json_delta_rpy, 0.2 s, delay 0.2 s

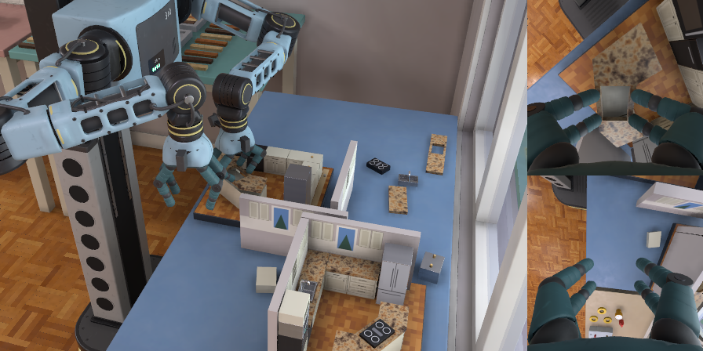R 327 -351 227, 0 0 -100, 99 16 0, 56, tips 19 -36 131, 19 36 131, -19 36 131, -19 -36 131. L 318 -89 87, 0 0 -100, 57 82 0, 34, tips 19 25 110, 19 -25 110, -19 -25 111, -19 25 111. Base. Camera 698 -1136 894, -23 78 -59, 96 28 0

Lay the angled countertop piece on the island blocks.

{"left": {"position": {"x": 0.7, "y": -1.0, "z": -4.0}, "rotation": {"roll": 0.0, "pitch": 0.1, "yaw": 0.5}, "grip": 0.17}}
